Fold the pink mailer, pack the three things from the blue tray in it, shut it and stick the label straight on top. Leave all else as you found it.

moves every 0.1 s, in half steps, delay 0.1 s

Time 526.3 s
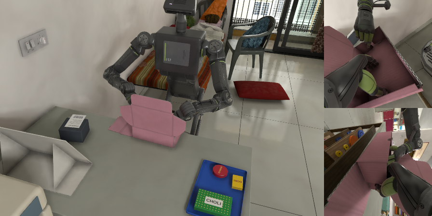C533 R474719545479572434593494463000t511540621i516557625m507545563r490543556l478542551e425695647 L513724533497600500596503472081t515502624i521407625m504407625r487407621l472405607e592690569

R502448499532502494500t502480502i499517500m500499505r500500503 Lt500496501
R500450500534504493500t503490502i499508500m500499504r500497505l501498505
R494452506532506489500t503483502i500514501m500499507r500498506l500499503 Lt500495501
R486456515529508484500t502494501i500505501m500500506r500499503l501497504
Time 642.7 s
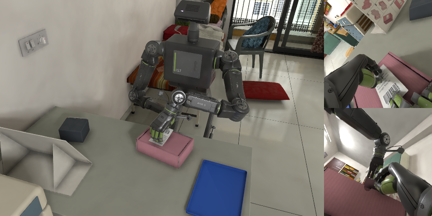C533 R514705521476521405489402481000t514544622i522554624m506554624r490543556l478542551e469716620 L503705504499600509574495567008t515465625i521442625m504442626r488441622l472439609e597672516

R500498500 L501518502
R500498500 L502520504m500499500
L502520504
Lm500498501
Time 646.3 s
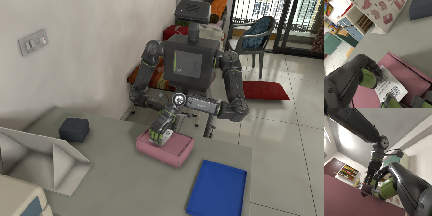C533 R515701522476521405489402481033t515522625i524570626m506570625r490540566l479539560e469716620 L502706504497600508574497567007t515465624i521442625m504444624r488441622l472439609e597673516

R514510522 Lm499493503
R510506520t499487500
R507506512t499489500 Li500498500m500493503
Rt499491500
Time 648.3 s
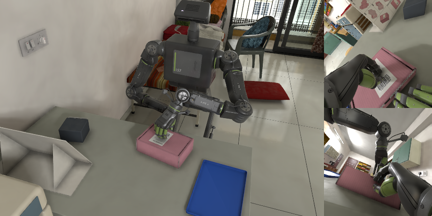C533 R520716531498535407480408466007t515536623i523558625m506558623r490540566l479539559e464715628 L508706513498600508574497567008t515465624i521442625m504442624r488441622l472439609e602675517

Rl500500501 L493482488m500499502
Rm501504503 L478484462
Ri500501501m501503502 L468498444
L477514460m500500499
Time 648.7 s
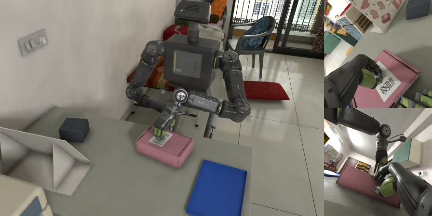C533 R519716530498536407480408465012t515533624i524561625m507561626r490540566l479539560e464715628 L504705506499600509574495567009t515465624i521442626m504441626r488441622l472439609e597673516

Rm500502501 L491520484e496500500
L499516498
Rm499500500 L504514505
Rm500499499 L515514520i500496501m500496502
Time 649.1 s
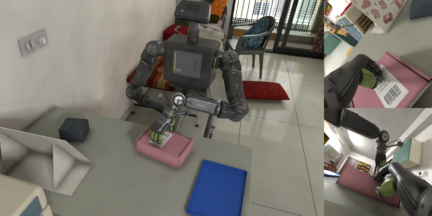C533 R520716530498536407480408465013t515533624i524561626m507562627r490540566l479539560e464715628 L502706503498600508575496567006t515465624i521445625m504444624r488441622l472439609e597672516

L524514536i500496501
Rm500499499 L528516547i500497500m500497502
L530516550503502497500i500499500
L531516552
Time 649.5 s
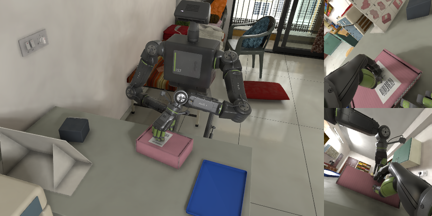C533 R519716530498536407480408465013t515533624i524561626m506561625r490540566l479539560e464715628 L506706510497600507575497567010t515465624i521440625m504441625r488441622l472439609e600673517

L530516550i500501500
L529516549m500499502
L528514547i500502500
L520514533i500502500
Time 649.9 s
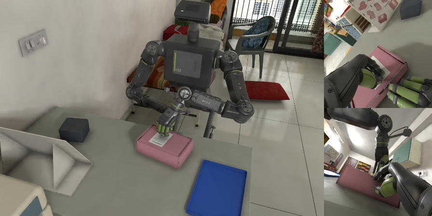C533 R519716530498536407480408465013t515533624i524561626m506561625r490540566l479539560e464715628 L511706519498600507575497566010t515465624i521440626m504441625r488441622l472439609e604675518

Li500502500
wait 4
Lm500498503
R503500501
hold
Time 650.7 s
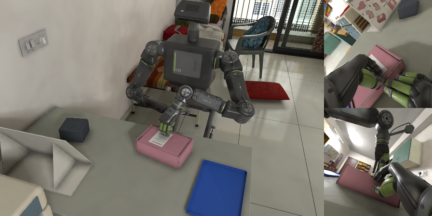C533 R519716530498536407480408465013t515533624i524561626m506561625r490540566l479539560e464715628 L512706521498600508575496566008t515465624i521442626m504442625r488441622l472439609e605676518

hold
R500498500
R499494503 L507508506t500501500i500498500m499496502r500499500l500499500
R491472521502494495500 L515478494502498499500
R480448541505490491500 L526448478499498503500t500505501i500495500m499492502r500495500l500495500
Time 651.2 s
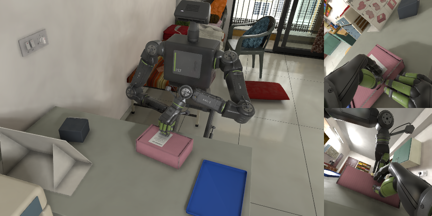C533 R520716530498536407480408465013t515533624i524561626m506561625r490540566l479539560e464715628 L512706521498600508575496566009t515465624i521442626m504441626r488441622l472439609e605676518

R460438545505490491500 L549444462493502509500m500495500
R444440537505492491500t500497500i500503500m500503500e429454532 L571464453491504515500t500505500i500495500m501497498r500495500l500495500e603476513
R434446528506494493500e424444530 L582476448490506517500t500506500i500494500m501497498r500495500l500495500
R425452523507498495500t500494500i500506500m500506500e425436533 L586478447489506515500t500504500i500496500m500498499
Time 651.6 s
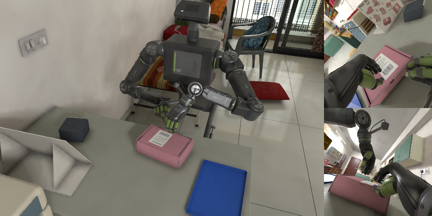C533 R512704539507540408477411460014t515532624i524561626m506561625r490540566l479539560e451708636 L522697513492600504576503565020t515470625i521437625m504434627r488436622l472434609e618671518

R418464517503498497500t500494500i500506500m500506500 L584480447489506515500t500507500i500493500m500494500r500493500l500493500
R412472513t500494500i500505500m500505500 L582478448487506516500t500505500i500496500m500496500r500495500l500495500
R409478510t500492500i500508500m500508500 L584478447487506516500t500508500i500492500m500492500r500492500l500492500
R410480507t500495500i500505500m500505500 L584480447489506515500t500504500i500496500m500496500r500496500l500496500
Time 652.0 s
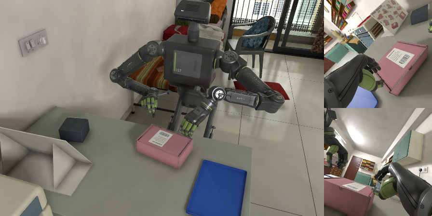C533 R491696543510542410475413457029t515525624i524569626m506569625r490540566l479539560e432687646 L542692499479598494577520560034t515478625i521429626m504429626r488428622l472426609e648662532

R411482505t500490500i500510500m500510500 L582480446489506515500t500508500i500492500m500492500r500492500l500492500
R417484504 L574480449489506515500
R450490504500502500500 L546488470493504509500
R482496503
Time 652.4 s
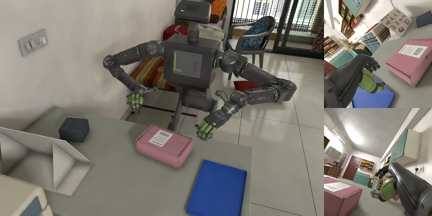C533 R475692544510542410475413457047t515516624i524578626m506579625r490540566l479539560e426674651 L557688489468594489577532555049t515485625i521421626m504421626r488420622l472418610e659655541

L500500500
R500498500
hold
hold
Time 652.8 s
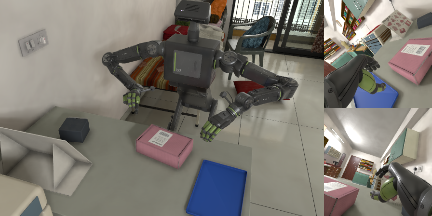C533 R472692544509542410475413457051t515514624i524580626m506580625r490540566l479539560e425672652 L559688487467594488577534554052t515486625i521420626m504420626r488419622l472417609e660654543

hold
hold
hold
hold
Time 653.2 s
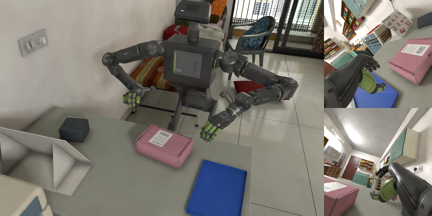C533 R472692544509542410475413457051t515514624i524580626m506580625r490540566l479539560e425672652 L559688487467594488577534554052t515486625i521420626m504420626r488419622l472417609e660654543

hold
hold
hold
hold
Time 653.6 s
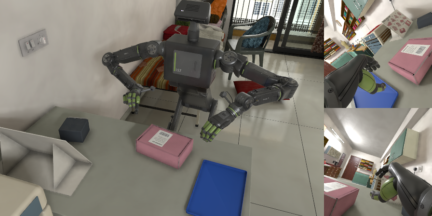C533 R472692544509542410475413457051t515514624i524580626m506580625r490540566l479539560e425672652 L559688487467594488577534554052t515486625i521420626m504420626r488419622l472417609e660654543

done
